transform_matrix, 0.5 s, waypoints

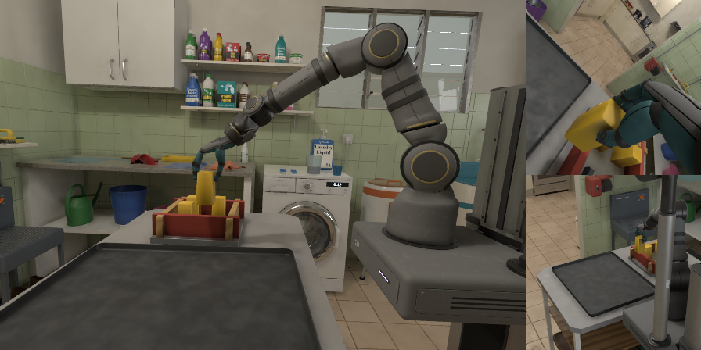R 551 -139 204, 11 -3 -99, 99 -2 11, 38, tips 11 21 105, 20 71 108, 2 71 109. Base. Camera 403 606 325, 1 -99 -15, -100 -1 4
matrix: 0.023 0.994 0.110 0.551 0.999 -0.020 -0.028 -0.139 -0.026 0.110 -0.994 0.204; gripper: 0.038; thumb: 0.011 0.021 0.105; index: 0.020 0.071 0.108; middle: 0.002 0.071 0.109
base: 0.000 0.000 0.000

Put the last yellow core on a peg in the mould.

matrix: 0.022 0.994 0.111 0.546 0.999 -0.018 -0.037 -0.242 -0.035 0.111 -0.993 0.155; gripper: 0.023; thumb: 0.012 0.030 0.103; index: 0.020 0.066 0.108; middle: 0.002 0.068 0.109
